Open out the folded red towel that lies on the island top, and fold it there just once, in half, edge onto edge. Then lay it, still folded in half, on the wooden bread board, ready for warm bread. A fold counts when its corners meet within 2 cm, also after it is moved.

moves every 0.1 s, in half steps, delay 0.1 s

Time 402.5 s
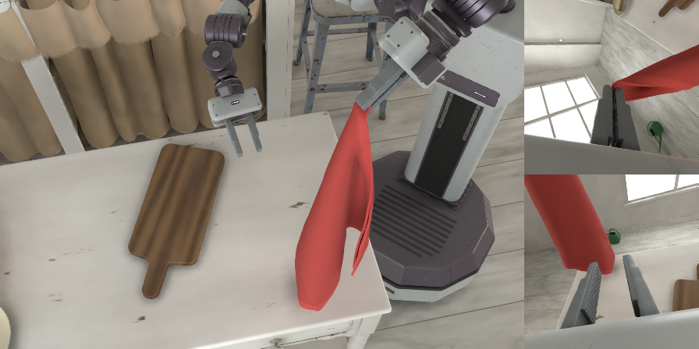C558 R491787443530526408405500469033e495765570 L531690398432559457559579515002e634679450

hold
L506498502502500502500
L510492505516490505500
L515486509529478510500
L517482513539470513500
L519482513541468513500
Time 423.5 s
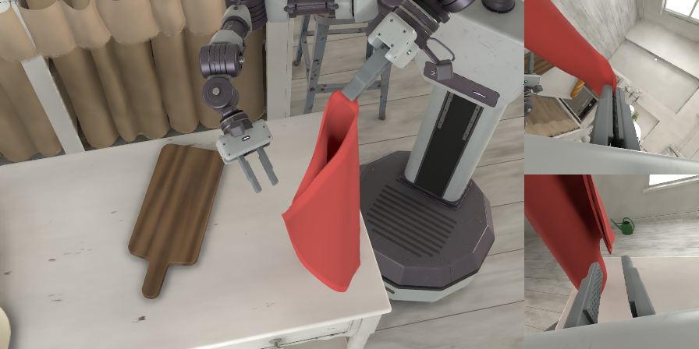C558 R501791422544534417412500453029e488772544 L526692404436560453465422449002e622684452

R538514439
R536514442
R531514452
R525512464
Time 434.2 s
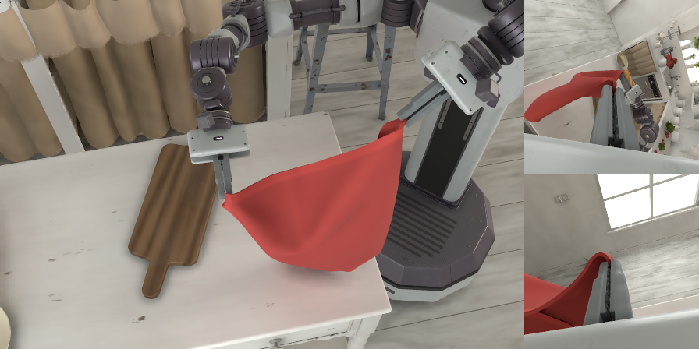C558 R480749392513517402401500487002e488762519 L549705402425553461435446552002e662682430

R465428455496512500500 L531520480467524490500
R467428456496512502500 L531520482467524490500
R467430458496512502500 L531520480467524490500
R465428457496514500500 L531520480467522492500
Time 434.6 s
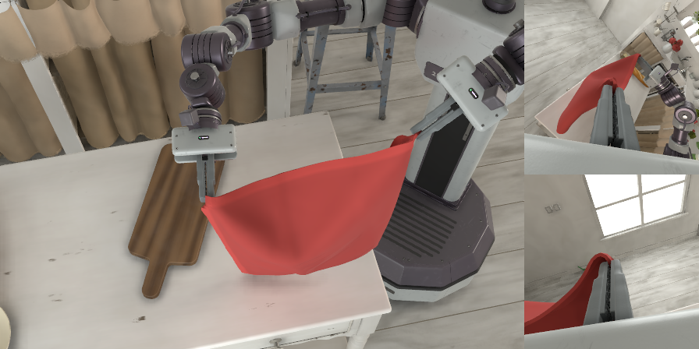C558 R473736384506515401400500494002e491752508 L554709398422550462442464573002e670685426

R465428455496514500500 L531520480467522492500e537520483
R465430453496514500500 L529520482467522492500
R467432456496512502500 L529520482465522489500
R471442462496510500500 L527518484470518492500
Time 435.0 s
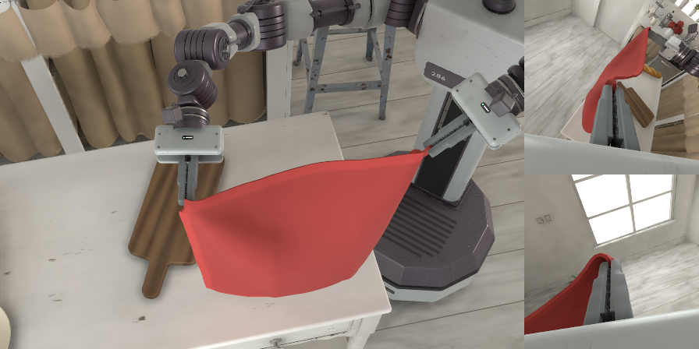C558 R465723375498513401400500502002e498740496 L559713394419546463452485586002e678689423

R478454470496510500500e593426410 L523514486476514494500
R487466485 L515506493484508497500
L506502498492504497500
hold
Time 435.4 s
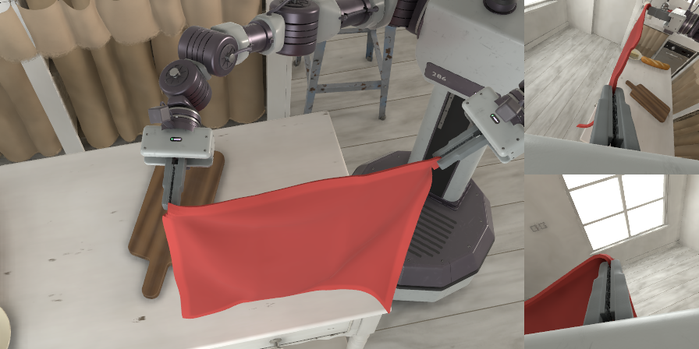C558 R461714369494511401400500506002e513725481 L563716391418543463459499591002e683692420

R499500508498502500500
hold
hold
hold
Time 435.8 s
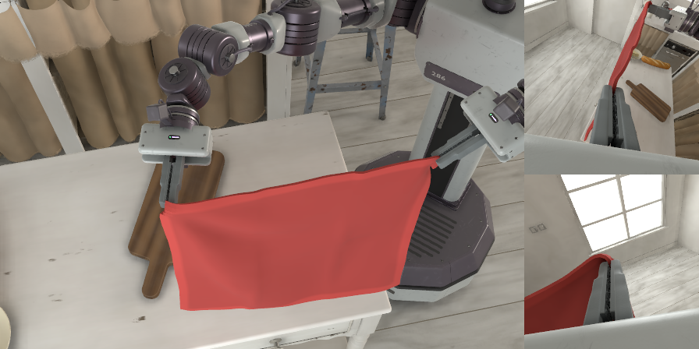C558 R461714369493510401400500507002e514725480 L562716391418544463459500591002e683692420

L504498502
hold
R504500506 L500498506
L499496508
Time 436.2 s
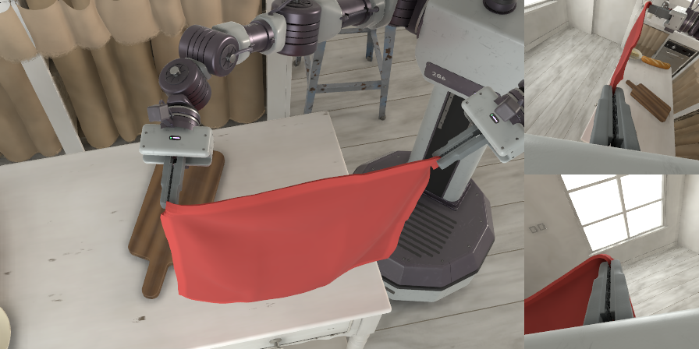C558 R461714369493510401400500507002e514725480 L562716391418544463459500591002e683692420

hold
hold
L502498502
hold
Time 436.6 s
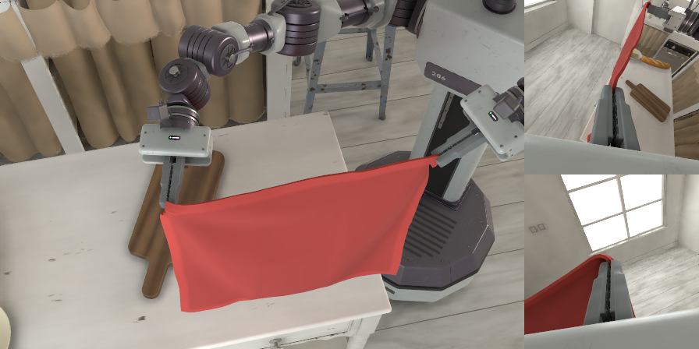C558 R461714369493510401400500507002e514725480 L562715392418544463459500591002e683692421

hold
hold
hold
hold
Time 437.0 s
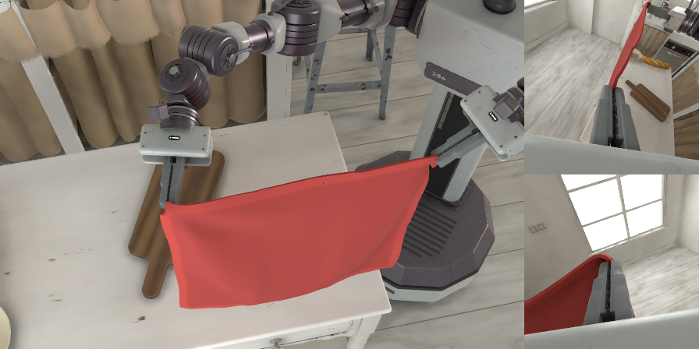C558 R461714369493510401400500507002e514725480 L562715392418544463459500591002e683692421

hold
hold
hold
hold
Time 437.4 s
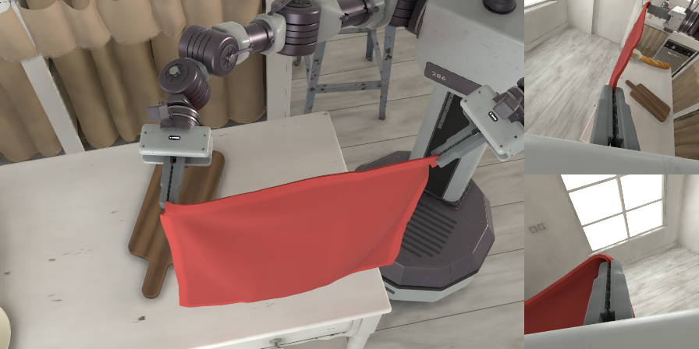C558 R461714369493510401400500507002e514725480 L562715392418544463459500591002e683692421

hold
hold
hold
hold
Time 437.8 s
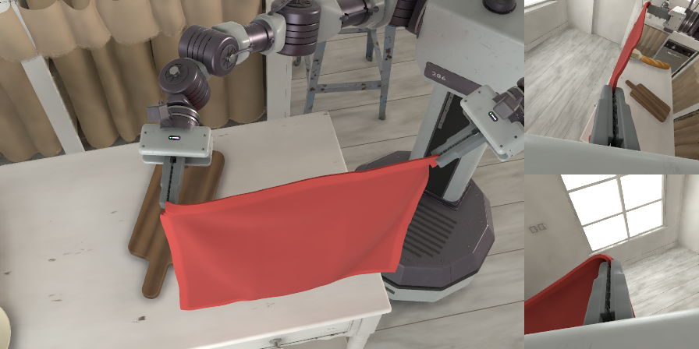C558 R461714369493510401400500507002e514725480 L562715392418544463459500591002e683692421

hold
hold
hold
hold
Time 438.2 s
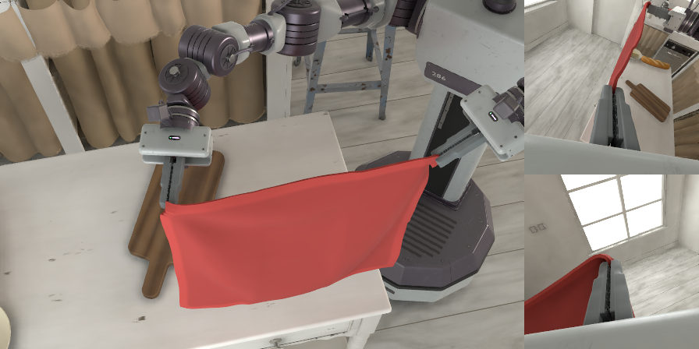C558 R461714369493510401400500507002e514725480 L562715392418544463459500591002e683692421

hold
hold
hold
hold
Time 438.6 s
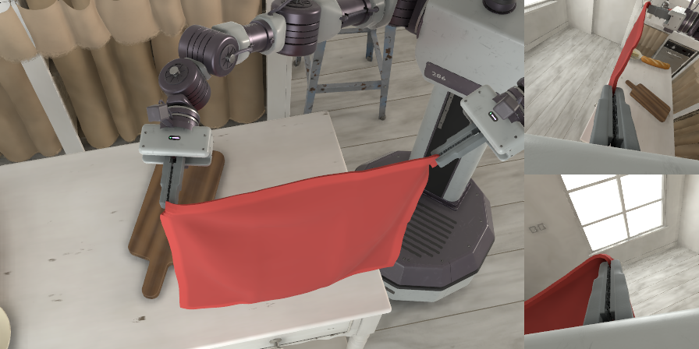C558 R461714369493510401400500507002e514725480 L562715392418544463459500591002e683692421

hold
hold
hold
hold
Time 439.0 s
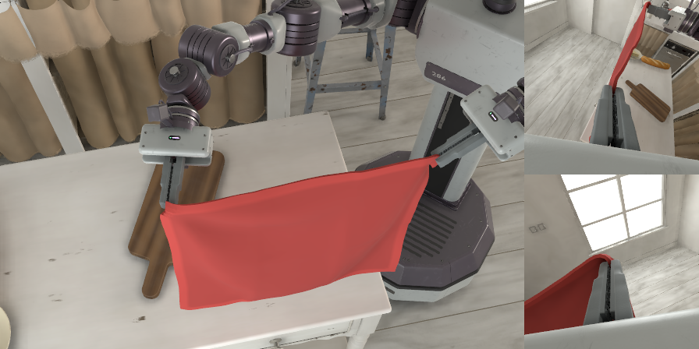C558 R461714369493510401400500507002e514725480 L562715392418544463459500591002e683692421

hold
hold
hold
hold
